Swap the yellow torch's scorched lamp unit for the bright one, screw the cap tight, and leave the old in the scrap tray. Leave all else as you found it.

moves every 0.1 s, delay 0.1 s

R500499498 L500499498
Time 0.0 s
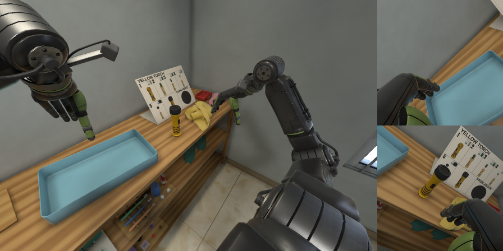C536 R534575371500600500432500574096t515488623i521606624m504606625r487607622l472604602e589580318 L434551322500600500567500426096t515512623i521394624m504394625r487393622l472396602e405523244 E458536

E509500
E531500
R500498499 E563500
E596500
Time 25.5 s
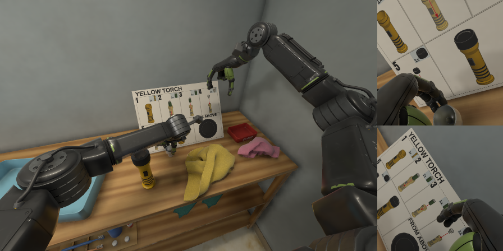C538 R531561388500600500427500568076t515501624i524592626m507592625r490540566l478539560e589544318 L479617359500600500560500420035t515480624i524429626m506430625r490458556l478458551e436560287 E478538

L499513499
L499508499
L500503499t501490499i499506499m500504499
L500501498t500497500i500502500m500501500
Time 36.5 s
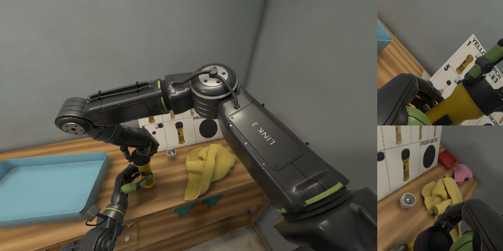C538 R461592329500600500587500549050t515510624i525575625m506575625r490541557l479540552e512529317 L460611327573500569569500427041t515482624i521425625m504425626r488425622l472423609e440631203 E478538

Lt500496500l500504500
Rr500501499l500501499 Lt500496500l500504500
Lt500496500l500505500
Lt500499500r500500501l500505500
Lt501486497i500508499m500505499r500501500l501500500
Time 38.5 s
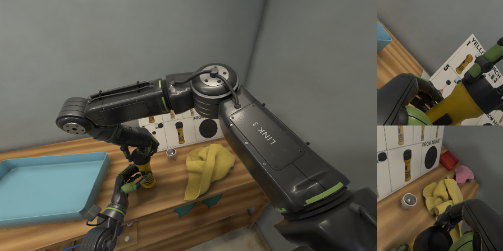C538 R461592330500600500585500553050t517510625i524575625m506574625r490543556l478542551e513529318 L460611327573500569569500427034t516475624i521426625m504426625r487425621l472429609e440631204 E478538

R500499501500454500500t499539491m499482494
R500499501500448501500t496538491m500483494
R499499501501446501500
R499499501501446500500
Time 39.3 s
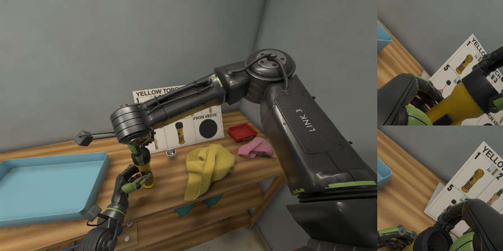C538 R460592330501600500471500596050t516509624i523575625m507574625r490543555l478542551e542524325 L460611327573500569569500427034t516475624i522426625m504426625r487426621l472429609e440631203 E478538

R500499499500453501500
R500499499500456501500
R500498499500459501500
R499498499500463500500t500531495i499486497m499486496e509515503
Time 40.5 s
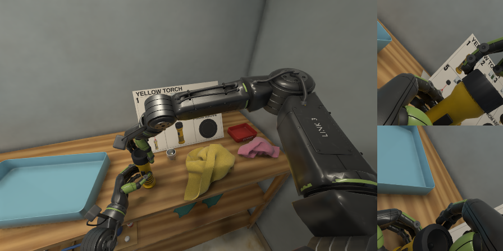C538 R460592330500600500423500563077t515499624i523590625m507590625r490542558l478541552e554535328 L460611327573500569569500427034t516475624i522426625m504426625r487426621l472429609e439631203 E478538

R500499498500554500500i500495500m500494500l500499505e451490495
R500499497500554499500t500503500i500496500r500499505
R500499497500554499500e449494489
R500500497499554499500e450482482 Lt502461483i499522494r501506499l499502500
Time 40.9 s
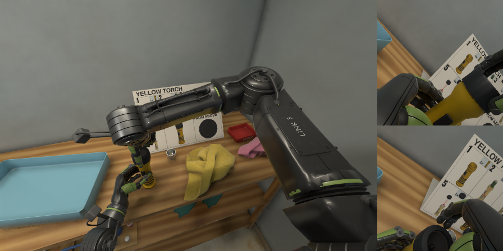C538 R460592330499600500481500598070t515504624i523589625m506589625r490541564l478539558e536533327 L460611327573500569569500427034t516475624i522426625m504426625r487426621l472429609e439631203 E478538

R500500497499554498500t500505500i500494500m500495500e453473476
R500498498500554498500l501500500e458480476
R500498498500550499500t500505500i500494500m500495500e468508488
R501499499500535500500t500505500i500495500m500495500
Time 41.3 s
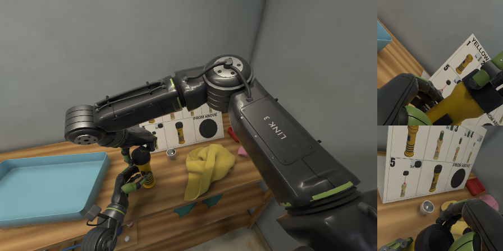C538 R460592329500600500558500582063t515507624i523585625m506586625r490540566l478539559e516525318 L460611327573500569569500427034t516475624i521426625m504426625r488426621l472429609e440631203 E478538

Rt500505500i500495500m500495500e494515502
R502499500500486500500i501500500m500495500
R502499499500464500500t500501500i500499500m500500501
R501498499500453500500t500513499i499494500m500495499r500500499l500500499
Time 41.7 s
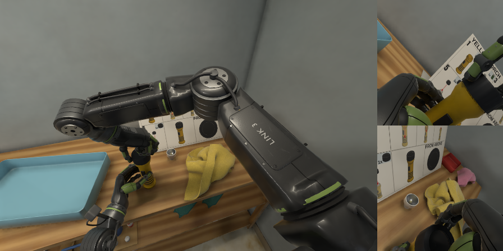C538 R460591329500600500581500559054t516511624i524581625m506580625r490540566l479539559e514530318 L460611327573500569569500427034t516475624i522426625m504426625r488426621l472429609e440631203 E478538

R501498500500451501500t501527496i499487499m500489497r500500497l500500498e533488509
R501499501500451501500t502536491i498483497m500483495l501500497
R501499500501452500500t501534492i499483497r500500497
R501498500501452500500t501535491i498481497m499482496r500500497l501501497e542498509
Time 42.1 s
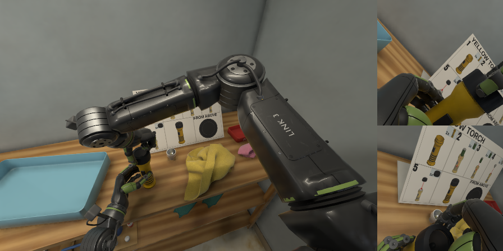C538 R460591329500600500522500597051t516514624i524579625m506579625r490540563l479539558e527526322 L460611327573500569569500427034t516475624i522426625m504426625r488426621l472429609e440631204 E478538

R501498501500452500500m499482495r500500497
R501498501500452501500r500500497l500500498e546507507
R501498501500452501500r500500497l500500498
R501498500500453501500
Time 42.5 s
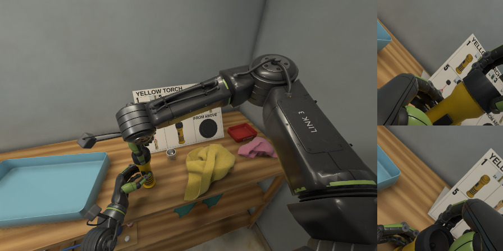C538 R460591329501600500452501588050t516514625i524579626m506579625r490540560l479540555e545527326 L460611327573500569569500427034t516475624i522426625m504426625r488426621l472429609e440631204 E478538

R500498500500455501500e529511501
R500498500500458501500r500501498l500501498 Ll501501500
R500498500500460500500
R500498501500468501500t500522496i499489498m500489497r500500499l500500499
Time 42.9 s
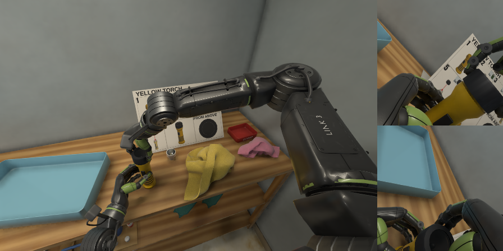C538 R460591329501600500408500539050t516514625i524579626m506579625r491540558l479540553e558532327 L460611327573500569569500427034t516475624i522426625m504426625r488426621l472429609e440631203 E478538

R500498501499487501500t500504500i500498500m500498500r500499501l500499501 Lt502461483l500503500
R500498500499508500500t500498500i500502500m500502500
R500499499500525500500t500496500i500504500m500504500
R500500499500535500500t500492500i500507500m500507500r500500502l501500502e492500501
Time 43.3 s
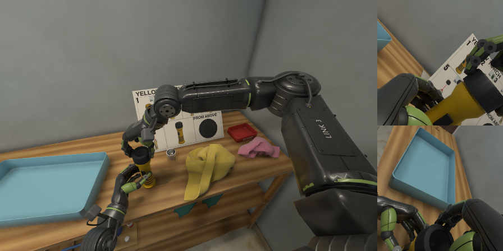C538 R460591329500600500402500519053t516512625i524581626m506580626r491540558l478539552e559535327 L460611327573500569569500427034t516475624i522426625m504426625r488426621l472429609e440631203 E478538

R501500500500541500500t500487499i499514499m500514499r500500503l501499502e485517505
R500500500500548500500t500491500i500510500m500509500r500500503l500500505e472514505
R500499499500553500500t499499500i500501500m501501500l500500504
R499498498500554500500t499504500i500495500r499501504l500500502
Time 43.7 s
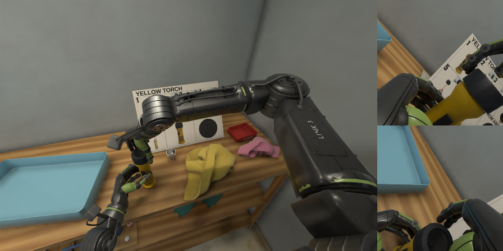C538 R460591329500600500429500570077t516501624i523593625m506593625r491540561l479539555e553537329 L460611327573500569569500427034t515475624i522426625m504426625r488426622l472429609e439631203 E478538

R499499498500554500500l500500502
R499500498500554499500t500502500r500501503e449491491
R500500497499554498500r500500502l500500502e449476483
R500499497499554498500e452468477
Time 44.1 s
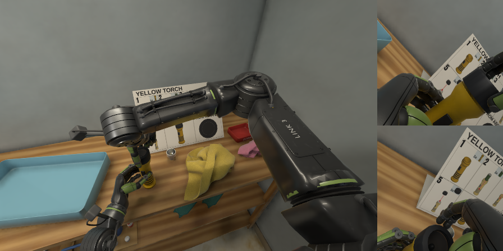C538 R460591329499600500501500600069t515505624i523588625m507589626r490540564l478539558e533535327 L460611327573500569569500427034t515475624i522426625m504426625r488426622l472429609e440631203 E478538

R500499498500554499500t500505500i500495500m500495500e456475476
R500498498500554499500
R500498499500544500500i500495500m500495500e475517494
R501500499499526500500t500504500i500495500m500495500
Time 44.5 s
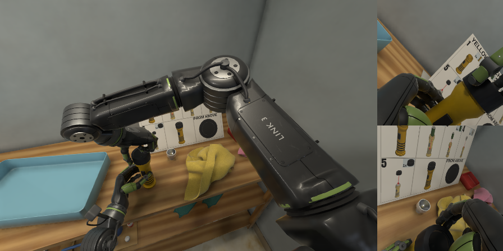C538 R460591330500600501573500568062t515508624i523585625m507585626r490540566l478539560e515527318 L460611327573500569569500427034t515475624i522426625m504426625r488426622l472429609e440631204 E478538

R502500499500511500500t500504500i500495500m500495500
R502499499t500504500i500495500m500495500
Rt500499500i501500500m500494500
Rt500505500i500498500m500497499
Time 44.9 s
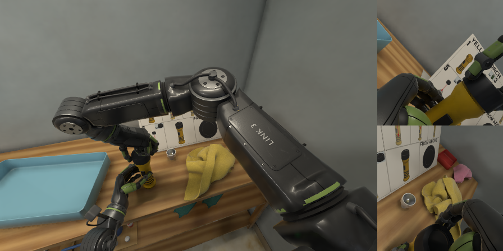C538 R460591329500600501588500548054t515511624i524580625m507580626r490540566l478539560e512531318 L460611327573500569569500427034t515475624i522426625m504426625r488426622l472429609e440631203 E478538

Rt501520497i499491499m500492497r500500498l501501498
R500499500500489500500t502532494i498485498m499487496r500500497
R501499500500470500500l501500497e514487503
R501499500500457500500i499485497m500485496r500500497l501500498
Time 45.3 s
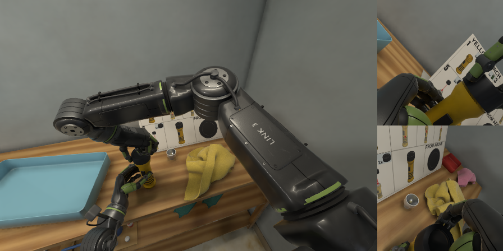C538 R460591329500600500584500554051t515513624i524579625m506579625r490540564l479540558e513531318 L460611327573500569569500427034t516475624i522426625m504426625r488426622l472430609e440631203 E478538

R502499499500453500500t502527495i499485498m500486497r500500497l500500498
R501498500500452500500t502526495i499486498m500487497l500500498
R501498500501451501500r500500497l500500498e538492509
R501499500501452501500t502526495i499487498m500488497l500501498
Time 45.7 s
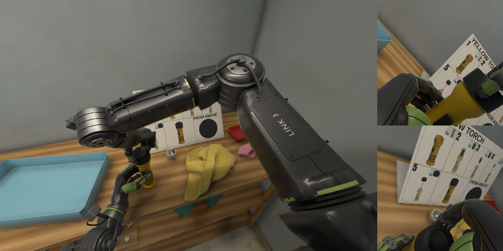C538 R460591329500600500523500597050t515513624i524579625m506578625r490540561l479540555e524526322 L460611327573500569569500427034t515475624i522426625m504426625r488426622l472430609e440631204 E478538

R501498500500452500500t502525495r500501497l500501498
R501498500500452500500e545505508
R500498500501452500500l500501498
R500498500501452500500r500501499e540510504
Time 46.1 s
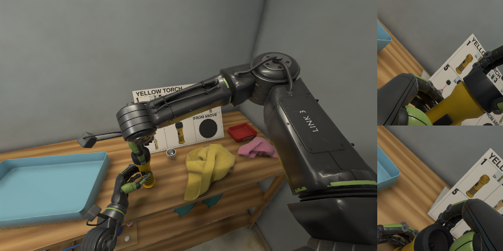C538 R460591329501600500461501592050t515513624i524579625m506578625r490541558l478541553e543526325 L460611327573500569569500427034t515475624i522426625m504426625r488426622l472430609e440631203 E478538

R500498500500454501500
R500498500499457501500
R500498500499460501500t501524495r499501499
R500498500500462501500t500522497i499488499m500489498
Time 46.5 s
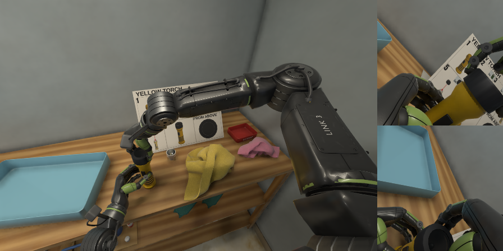C538 R460591329501600500408500540050t515513624i524579625m506578625r490542557l478541552e557531327 L460611327573500569569500427034t515475624i522426625m504426625r488426622l472429609e439631203 E478538

R500498499500476501500t500510499i499495499m500495499e504508501
R500498499499496500500t500499500i500501500m500501500r501499501
R500498499499515500500t500497500i500502500m500502500
R500499499500530500500t500496500i500504500m500504500e495496500
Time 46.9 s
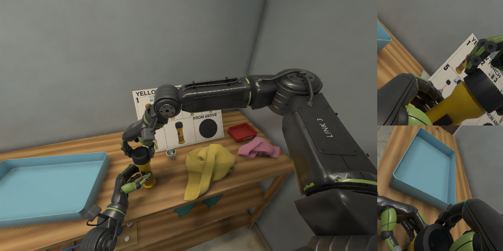C538 R460591329500600500402500517053t515512624i524581625m506580626r490542557l478541551e559534327 L460611327573500569569500427034t515475624i522426625m504426625r488426622l472429609e440631203 E478538

R500499499500538500500t501488500i500512500m500513500r500499502l500499502e489508503
R500500500500544500500t500490500i500512500r499499504l500499503e481518506
R500499500500550500500t500497500i500503500m500504500r500499504
R499499499500554500500r500500506l501498503
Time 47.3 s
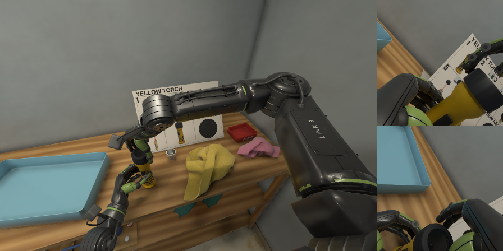C538 R460591329500600500427500569075t515502624i524592626m506592626r490540560l478540554e555537328 L460611327573500569569500427034t515475624i522426625m504426625r488426622l472429609e439631203 E478538

R499499498500554500500l501498503
R500500498500554499500t500502500l501499503e448494493
R500500498499554499500r499500502e449490489
R500500497499554498500l500500502e451477482
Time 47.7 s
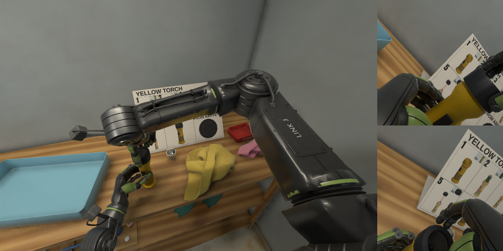C538 R460591329499600500499500600069t515505624i524588626m506589626r491540565l479539557e536535327 L460611327573500569569500427034t515475624i522426625m504426625r488426622l472429609e440631204 E478538

R500499497500554498500t500504500i500496500m500495500l500500502e453468475
R500499498500554499500t500505500e457477475
R500498498500552500500t500505500i500495500m500495500e467505487
R501498499500537499500t500504500i500495500m500495500e480519497
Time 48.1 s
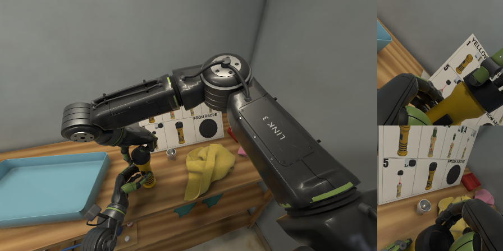C538 R460591330499600501571500570061t515509624i524585626m506584626r490540566l479539559e517525319 L460611327573500569569500427034t515475624i522426625m504426625r488426622l472429609e440631204 E478538

R502500500499517499500t500504500i500495500m500494499
R501500500500489500500t500504500i500495500m500494499
R501499499500465501500t500499500i499500500m500499500e517474499
R501498499500453501500t500508499i499497499m500497499r500500499e523466498
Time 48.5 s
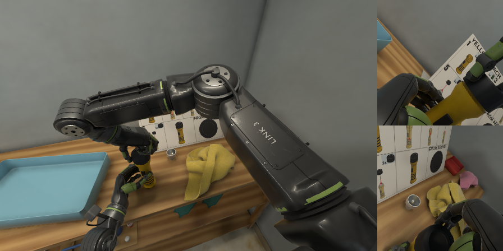C538 R460591329500600500577500564054t515511624i524580626m506580625r490540566l479539559e513530318 L460611327573500569569500427034t515475624i522426625m504426625r488426622l472430609e440631203 E478538

R502499499500451500500t501517498i499493499m500493498r500500497l501501498
R501499500500452500500t501525496i499489498m500489497
R501498501501452500500t500523497i499489499r500500497l501500497
R501498501501452501500t500524496i499487498m500487497r500500497l500500498
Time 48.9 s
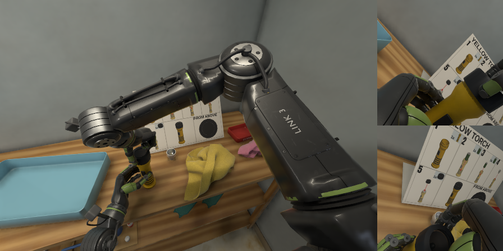C538 R460591329500600500516500599051t516513624i524579625m506579625r490540563l479540557e525520320 L460611327573500569569500427034t515475624i522426625m504426625r488426622l472430609e440631204 E478538

R501498500500452501500i499488499l500500498
R501498500500452500500r500500497l500500498
R501498501501452500500l501501498e544512507
R501498501500453501500r500501497l501501498
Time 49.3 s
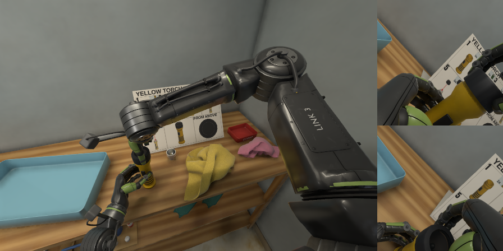C538 R460591329501600500446501584051t516513624i524579625m506579625r490540560l479540555e544523324 L460611327573500569569500427034t515475624i522426625m504426625r488426622l472430609e440631203 E478538

R501498500500455501500e532511502
R500498500500458501500r500501498l500500498
R500498500500460500500 Lt503461483l500501500
R500498501499467501500t500517498i499491499m500491498l500500499
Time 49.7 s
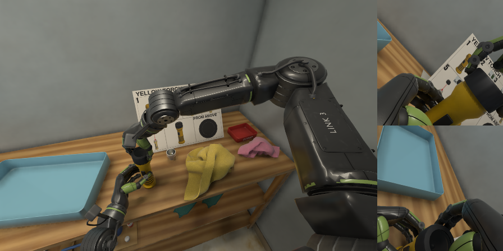C538 R460591329501600501406500534051t516513624i524579625m506579625r490541558l479541552e557528326 L460611327573500569569500427034t515475624i522426625m504426625r488426622l472430609e440631203 E478538

R500498501499484501500t500505500i500498500m500497500l500500501
R500498500500503500500t500499500i500501500m500501500r500500501
R500499499500521500500t500497500i500504500m500503500
R500499499500533500500t500495500i500505500m500505500e495496500
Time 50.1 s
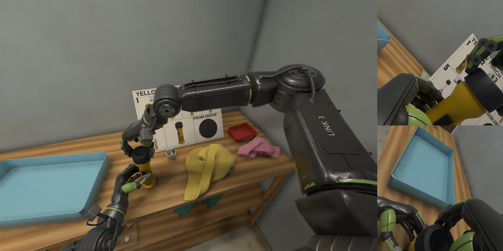C538 R460591329500600501401500516053t516512624i524580626m506580626r490541558l478540553e559532326 L460611327573500569569500427034t515475624i522426625m504426625r488426622l472429609e440631203 E478538

R500499500500539500500t500488500i499513500m500512500r500500503l501499502e489513505
R500500500500546500500t499491500r500500504l501498503e479514506
R500500500500551500500t499498500i500503500m500503500r500500504l501498503
R499499499500554500500i500496500r500501503l500499503
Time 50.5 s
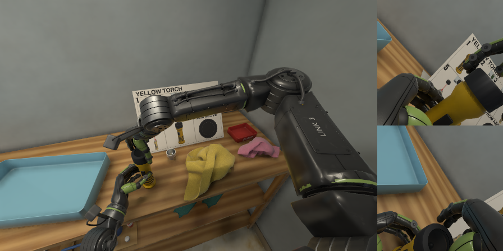C538 R460591329500600500432500573076t515502625i523593626m506592626r490541562l479539555e554534328 L460611327573500569569500427034t515475624i522426625m504426625r488426622l472429609e439631203 E478538

R499498498500555500500r500500502
R500499498500554499500t500502500r500500502e449493492
R500500498500554499500l500500501e451494489
R500500497499554499500r500500502l500500501e452484482
